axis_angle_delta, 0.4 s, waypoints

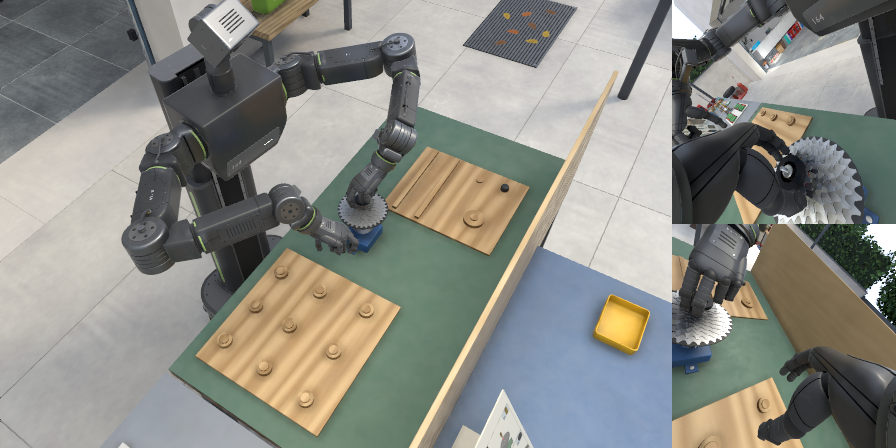R 514 -91 212, -1 0 -100, 76 65 0, 60, tips 12 3 105, 20 76 105, 5 76 105, -8 34 55, -18 33 50. L 440 97 173, -1 0 -100, 27 96 0, 47, tips 12 -9 104, 20 -69 105, 5 -69 105, -8 -34 54, -18 -33 49. Base. Camera 1067 -626 1259, -45 44 -78, 74 67 -4

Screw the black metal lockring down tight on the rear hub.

right position: -0.1 0.0 0.0; rotation: -0.41 -0.48 0.78 0.1; gripper: 5.9; thumb: 0.0 0.1 0.0; index: 0.0 0.0 0.0; middle: 0.0 0.0 0.0; ring: 0.0 0.0 -0.1; little: -0.1 0.0 0.0
left position: -0.2 0.0 0.1; rotation: -0.01 -0.01 1.00 54.4; gripper: 4.8; thumb: 0.0 0.1 0.0; index: 0.0 0.0 0.0; middle: 0.0 0.0 0.0; ring: 0.0 0.1 0.2; little: 0.0 0.0 0.0
base: 0.0 0.0 0.0
